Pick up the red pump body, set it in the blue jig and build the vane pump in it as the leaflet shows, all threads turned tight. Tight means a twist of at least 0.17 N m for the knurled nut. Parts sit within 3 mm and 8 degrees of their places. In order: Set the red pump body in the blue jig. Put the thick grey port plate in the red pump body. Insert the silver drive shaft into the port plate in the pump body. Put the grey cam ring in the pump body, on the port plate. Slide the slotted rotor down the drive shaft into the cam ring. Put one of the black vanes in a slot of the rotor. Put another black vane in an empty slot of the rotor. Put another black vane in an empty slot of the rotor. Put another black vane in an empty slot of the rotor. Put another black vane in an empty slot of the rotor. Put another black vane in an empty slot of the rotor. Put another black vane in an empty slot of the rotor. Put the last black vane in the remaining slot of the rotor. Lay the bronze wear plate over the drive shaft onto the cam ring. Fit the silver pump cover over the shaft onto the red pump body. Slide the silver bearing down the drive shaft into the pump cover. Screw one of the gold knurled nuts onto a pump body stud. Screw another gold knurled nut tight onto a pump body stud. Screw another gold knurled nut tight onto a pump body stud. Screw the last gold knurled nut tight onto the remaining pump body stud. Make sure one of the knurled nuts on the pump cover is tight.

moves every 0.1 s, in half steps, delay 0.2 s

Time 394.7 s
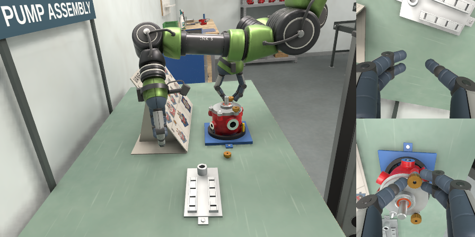C525 R537590477501600501598499522018t500479646i512515646m488515647e625532529 L478584399500600500513500401030t500524645i512477647m488477646e562528416

R502498501499610502500t500509496i500492497m500491496
R502498501499632502500i500494498m500493498
R502498501502640501500t500509497m500494498
R502496501502642501500t500510497i500494498m500493498
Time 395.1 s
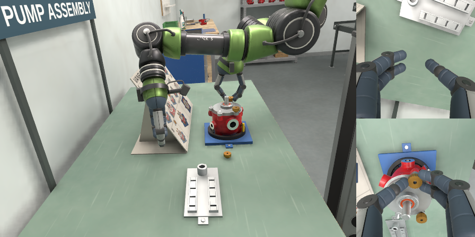C525 R537590477501600499597499476014t500481644i512512645m488512646e621532527 L478584399500600500513500401030t500524645i512477647m488477646e562528416

R502496501502642501500t500511496i500493498m500492497
R503496503502622501500t500507497i500495498m500494498
R503496503502542501500t500502499i500498499m500498499
R502498501501456498500t500499500i500501500m500501500
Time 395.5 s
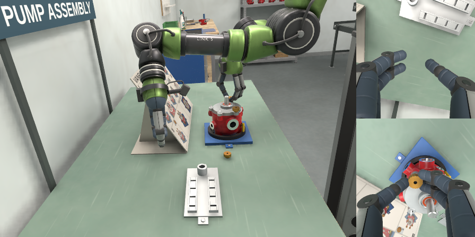C525 R536590477500600499551499414014t500482644i512513646m488513646e611532519 L478584399500600500513500401030t500524645i512477647m488477646e562528416

R502498501500392500500t500497500i500502500m500502500
R503498503500366500500t500496500i500503500m500504500
R503498503500358503500
R502498501500358503500t500502501i500500501m500501500
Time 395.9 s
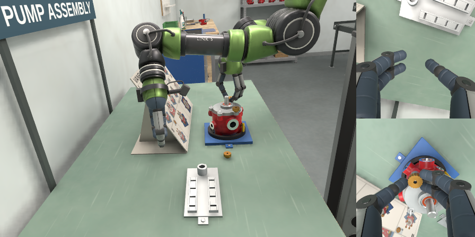C525 R537590477501600499580499440020t500478644i512516646m488515646e616532523 L478584399500600500513500401030t500524645i512477647m488477646e562528416

R500498500499364504500m500501500
R498496499499376504500
R498496499499438504500t500502499i500498499m500498500
R500498500497516503500t500506497i500494497m500494498
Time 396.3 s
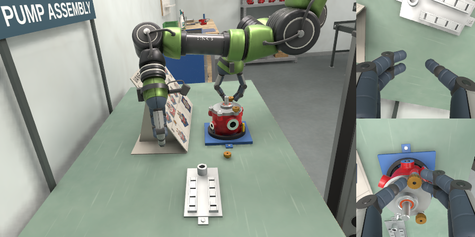C525 R537590478501600501599498514020t500479646i512516647m488517646e624532529 L478584399500600500513500401030t500524645i512477647m488477646e562528416

R502498501499584502500t500512495i500490496m500489497
R503500500499620502500t500509497i500492498m500492498
R502498501499636502500t500509497
R502498501500642503500t500510497i500494498
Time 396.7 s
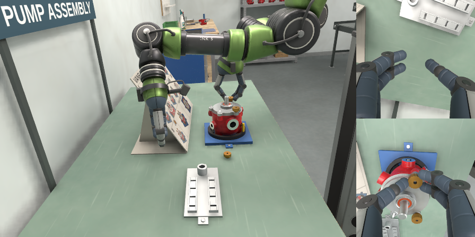C525 R537590477501600500599499488014t500481644i512512645m488513645e622532528 L478584399500600500513500401030t500524645i512477647m488477646e562528416

R502498501502644501500m500494498
R502498501503642500500t500511496i500493497m500493497
Rt500505499i500496499m500496499
R502498501503506500500t500499500i500499500m500499500
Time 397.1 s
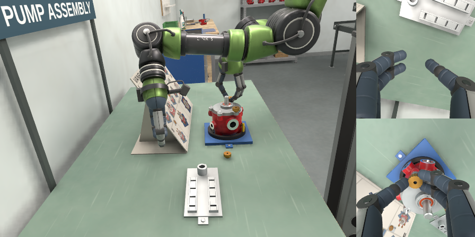C525 R536590477500600499559499419014t500482644i512512646m488513646e613532520 L478584399500600500513500401030t500524645i512477647m488477646e562528416

R502498501500426500500t500498500i500501500m500501500
R503498503500378500500t500497500i500503500m500503500
R503498503500362500500t500497500m500504500
R502498501500358503500
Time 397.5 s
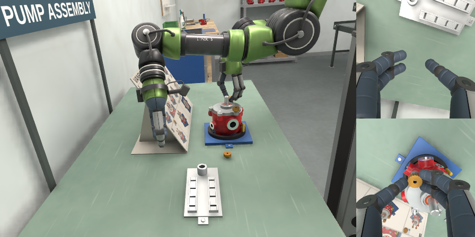C525 R536590477501600500572499430018t500479644i512515646m488514646e614532522 L478584399500600500513500401030t500524645i512477647m488477646e562528416

R500498500500360503500t500503501m500501501
R500498500499366504500t500503501i500500501m500501501
R498498499499396504500t500503501
R500498500497470503500t500502499i500498499m500497499
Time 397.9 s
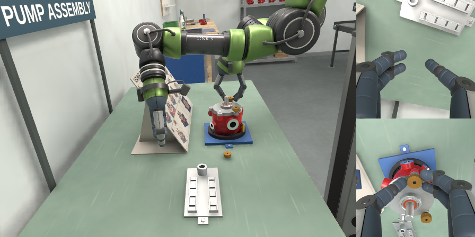C525 R537590477502600501600498503021t500479645i512516646m488517647e623532528 L478584399500600500513500401030t500524645i512477647m488477646e562528416

R500498500497546503500t500506497i500494497m500493497
R502498501499602502500t500513495i500489496m500488496
R502498501499628502500t500512496
R502496501500638503500i500492498
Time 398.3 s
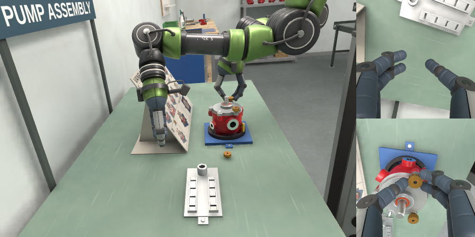C525 R537590477501600500600499499014t500481644i512513645m488513645e623532528 L478584399500600500513500401030t500524645i512477647m488477646e562528416

R502496501500642503500t500509497i500494498m500494498
R502498501502642501500t500507498i500495499m500496499
R503498503500632500500t500506498i500496499
R503496503501560498500t500502499i500498499m500498499
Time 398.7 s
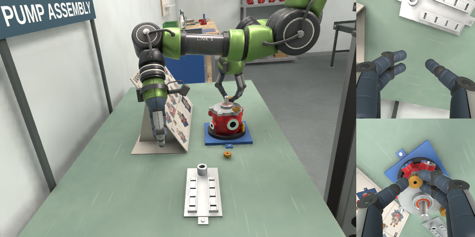C525 R536590477500600499569499427014t500481644i512513646m488513646e614532522 L478584399500600500513500401030t500524645i512477647m488477646e562528416

R502498501503472500500t500499500i500500499m500500499
R502498501503402500500t500498500i500502500m500501500
R502498501502370501500t500497500i500503500m500503500
R503498503499360502500t500497500
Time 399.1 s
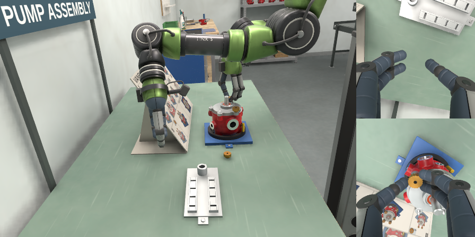C525 R536590477501600500570500429018t500479645i512515646m488514646e613532520 L478584399500600500513500401030t500524645i512477647m488477646e562528416

R502498501499358502500t500502501i500501501m500502501
R500498500500362503500i500501501m500502501
R498496499499368504500t500504501
R498496499498398506500t500502499i500497499m500498499
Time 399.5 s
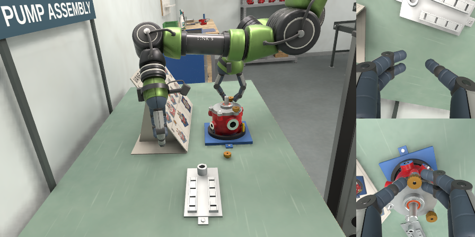C525 R537590478502600501600498492021t500479646i512517647m488517646e622532528 L478584399500600500513500401030t500524645i512477647m488477646e562528416

R500496500496438505500t500507497i500494498m500494498
Rt500511495i500490496m500491497
Rt500508497i500493497m500494498
Rt500508497i500492497m500494498
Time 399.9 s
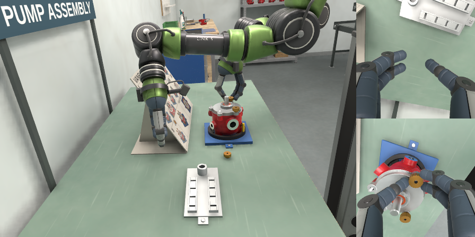C525 R536590477500600500593500536015t500482644i512514646m488514645e626532529 L478584399500600500513500401030t500524645i512477647m488477646e562528416

Rm500494498
R503498500500510500500m500493498
R503498500500544500500t500509497
R503500500500580500500i500492498
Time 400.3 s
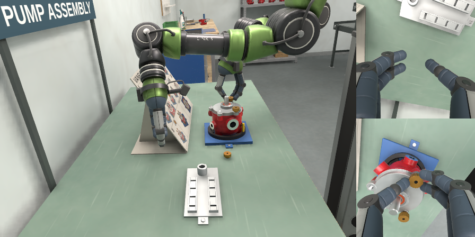C525 R536590477500600500594500534014t500482644i512514646m488513645e626532530 L478584399500600500513500401030t500524645i512477647m488477646e562528416

R503500500500612500500
R502498501500630500500t500510497m500493498
R502498501500640500500t500510496i500493497
R502498501502644501500
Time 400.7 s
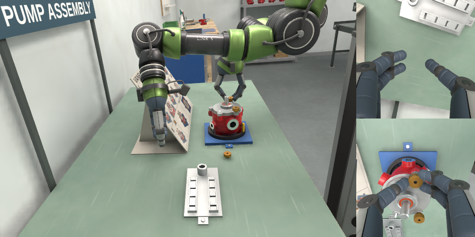C525 R536590477501600499598499483014t500482645i512513646m488513645e622532528 L478584399500600500513500401030t500524645i512477647m488477646e562528416

R503500503502644501500
R503498503503636500500t500509497i500494498m500494498
R503498503503568500500t500504499i500497499m500498499
R502498501503480500500t500499500i500501500m500501500
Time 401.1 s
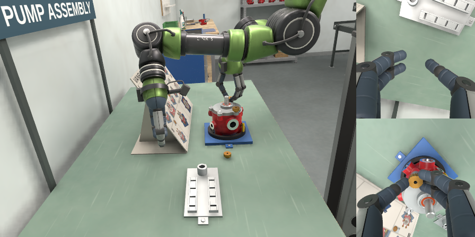C525 R536590477500600499555499416014t500482644i512513646m488513646e612532520 L478584399500600500513500401030t500524645i512477647m488477646e562528416

R502498501500406500500t500498500i500502500m500502500
R502498501500372500500t500497500i500503500m500503500
R503498503502362501500t500497500m500503500
R502498501500358503500t500498501i500500501m500501501
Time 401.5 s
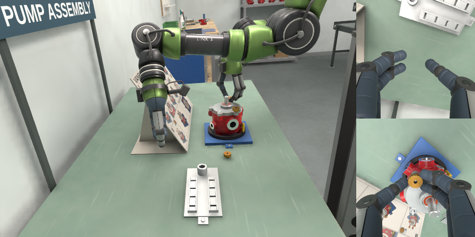C525 R536590477501600499576499435019t500479645i512516646m488515646e615532522 L478584399500600500513500401030t500524645i512477647m488477646e562528416

R500498500500362503500t500503500i500497500m500497500
R498498499497368503500t500500501i500499501m500500501
R498496499498394506500i500499500
R498496499498434506500t500505499i500496499m500496499
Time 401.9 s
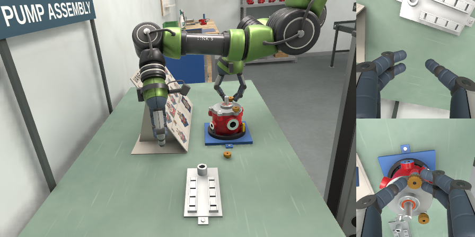C525 R537590477502600501598498518020t500478645i512515647m488515647e624532529 L478584399500600500513500401030t500524645i512477647m488477646e562528416

Rt500511496i500492497m500492497
Rt500513495i500489496m500490496
Rt500510496
Ri500488496m500491497
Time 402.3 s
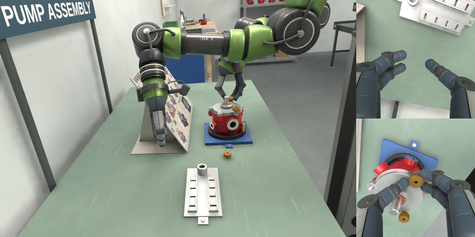C525 R536590477499600500593501537015t500482644i512515647m488514646e626532529 L478584399500600500513500401030t500524645i512477647m488477646e562528416

hold
hold
R503498500498540499500
R503500500498580499500
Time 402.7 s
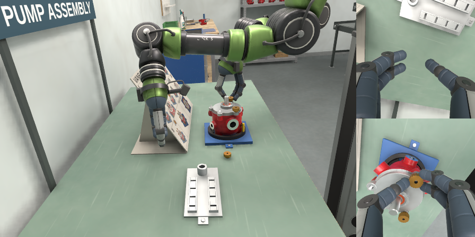C525 R536590477499600500593501537014t500482644i512514647m488513646e626532530 L478584399500600500513500401030t500524645i512477647m488477646e562528416

R503500500498614499500
R502498501500630500500
R502498501502638501500i500492496
R502498501502642501500
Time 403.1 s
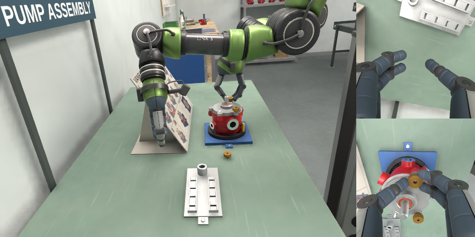C525 R536590477501600499599499485013t500481644i512512646m488512646e622532528 L478584399500600500513500401030t500524645i512477647m488477646e562528416

R502498501502644501500
R502498501502642501500i500493497m500493497
R502498501503580500500t500504499i500497499m500497499
R502498501503490500500t500499500i500501500m500499500
